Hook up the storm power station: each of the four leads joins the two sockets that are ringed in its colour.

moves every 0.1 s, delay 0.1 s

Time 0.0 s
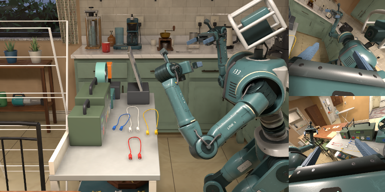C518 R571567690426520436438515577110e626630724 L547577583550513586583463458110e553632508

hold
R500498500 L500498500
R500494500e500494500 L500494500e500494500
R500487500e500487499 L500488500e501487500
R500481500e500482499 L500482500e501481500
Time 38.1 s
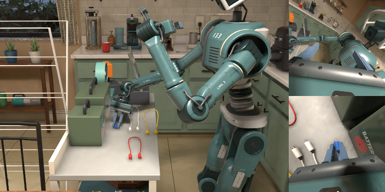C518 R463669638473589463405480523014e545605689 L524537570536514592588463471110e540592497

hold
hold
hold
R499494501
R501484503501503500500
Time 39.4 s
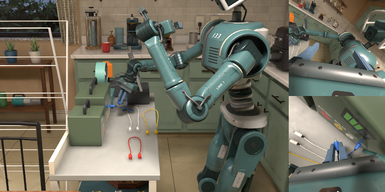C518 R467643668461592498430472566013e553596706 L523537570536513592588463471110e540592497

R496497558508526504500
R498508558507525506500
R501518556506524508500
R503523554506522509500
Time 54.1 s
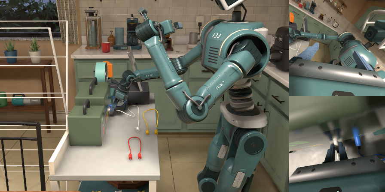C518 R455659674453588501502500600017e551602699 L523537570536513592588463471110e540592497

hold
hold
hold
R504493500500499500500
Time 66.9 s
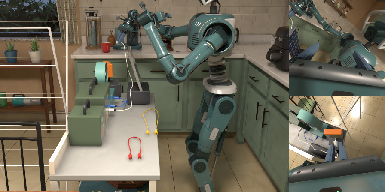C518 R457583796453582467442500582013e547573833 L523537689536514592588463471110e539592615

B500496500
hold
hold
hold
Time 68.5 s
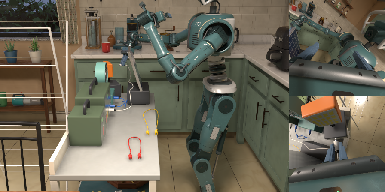C518 R463628795464585461456521587013e556588833 L523537690536513592588463471110e539592616

R508554493492503494500
R509552490492504494500
R508545489494503495500
R506535488496502496500
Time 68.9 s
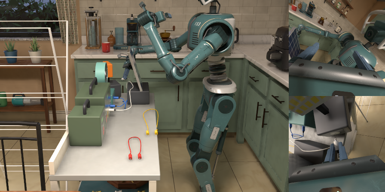C518 R467651791469583453462535586013e557596829 L523537690536514592588463471110e539592616

R503524490
R501515493499501499500
R500509496
R499505498
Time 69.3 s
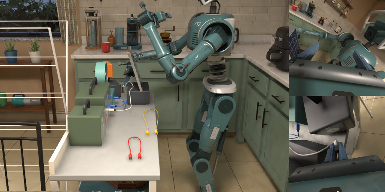C518 R467659788470582452464537586013e557600826 L523537690536514592588463471110e539592616

hold
hold
R500500500
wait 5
R501500501
hold
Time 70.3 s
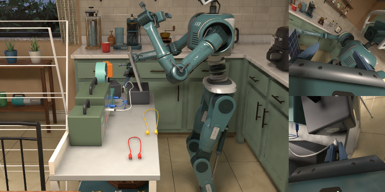C518 R467659788470582452464537586013e557600826 L523537690536513592588463471110e539592616

R500499500
hold
R499500499
R493499496500502500500
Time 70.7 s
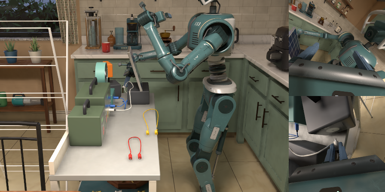C518 R467659788470582452464537586013e557600826 L523537690536513592588463471110e539592616

R487498492500503499500
R486499493
R489500495500501500500
R491500496
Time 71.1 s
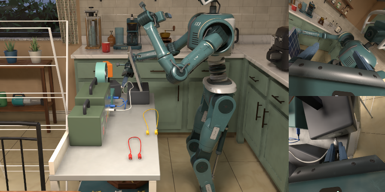C518 R463659785470583452467538587013e553600822 L523537690536513592588463471110e539592616

R490500496
R489499496
R488499496
R490499497
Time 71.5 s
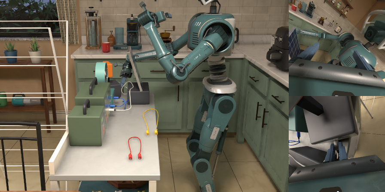C518 R460659784471583453467538587013e548600819 L523537690536514592588463471110e539592616

hold
hold
R497499500
R500499501
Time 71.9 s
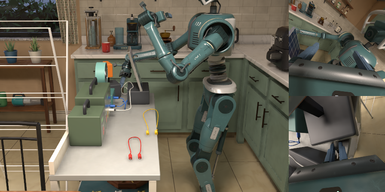C518 R460659784471583453467538587013e549600819 L523537690536514592588463471110e539592616

R501499501
hold
hold
R501498501500500500517 L500506497495499497500
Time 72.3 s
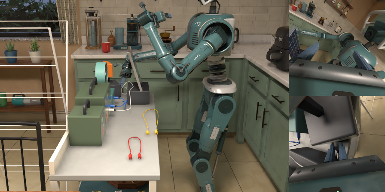C518 R460659784469583453467538587013e550600820 L523537690536513592588463471110e539592616

R501497501 L500514493489498493492
R502491503 L500524488483496489500
R504485507502500501500 L499532484477494485485
R503479521508502501500 L499537482474492483500
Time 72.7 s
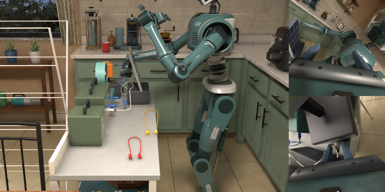C518 R460656785469583453467537587030e551598822 L522545686535527590583447483098e544588609

R501476534515505502500 L499539482472490483489
R495475544521506503500 L499539481472487483500
R489478547523507503500 L499539480473485484489
R479485542521507503500 L499540480473484485500
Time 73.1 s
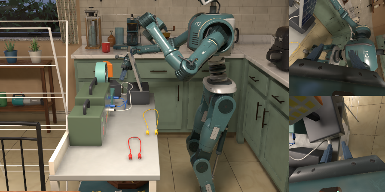C518 R460647798464589472472518594030e553592829 L522560679531550581569429517082e549583601

R472495534518506502500 L498539480473482486489
R473502523514505502500 L498539480474480487500
R478505513510503502500 L498539480475479488489
R485505506507502501500 L499540480476478490500
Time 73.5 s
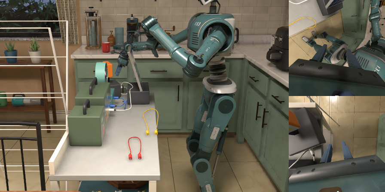C518 R450644813460592501481491598030e546588825 L521577670525573564542433561063e557577594

R490504503505502501500 L499540479476477491490
R493503502 L498540478477475492500
R496503501501500500500 L498539478478474493496
R498501500501500500500 L499540478478474494500
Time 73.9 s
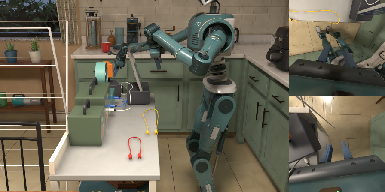C518 R445646815459591509483483597030e541588821 L521597659517590539501460592041e563574590

L499540478479473496500
R500500500 L498540478480472497500
L498540477480471498500
L498541477480471500500
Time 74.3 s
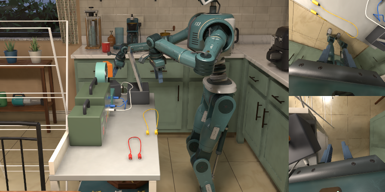C518 R445646815459591509483482597030e541588821 L520615650511598516461490591041e566575589

L499541477480471502500
L499541476481471503500
L498540476482471505500
L498540477482471507500
